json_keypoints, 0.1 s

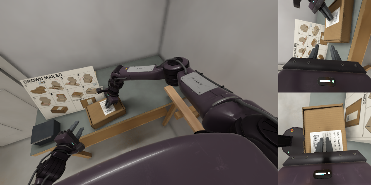R 524 62 92, -9 49 -86, 98 19 1, 9. L 401 215 171, 85 -27 -45, -49 -10 -87, 40. Base. Head -20 54. Camera 120 -24 736, 55 -20 -81, -34 -94 0
{"right": {"points": [534.9, 2.3, 195.3, 510.1, 59.0, 91.5, 538.4, 64.3, 91.6]}, "left": {"points": [298.8, 247.4, 225.1, 386.0, 211.8, 144.9, 415.5, 217.6, 197.0]}, "base": [0.0, 0.0, 0.000], "head": [-0.351, 0.948]}

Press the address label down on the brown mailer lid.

{"right": {"points": [533.4, 2.6, 199.5, 507.6, 58.4, 95.4, 536.6, 63.9, 95.3]}, "left": {"points": [300.5, 247.8, 224.1, 387.7, 212.3, 143.8, 417.3, 218.1, 195.9]}, "base": [0.0, 0.1, 0.000]}
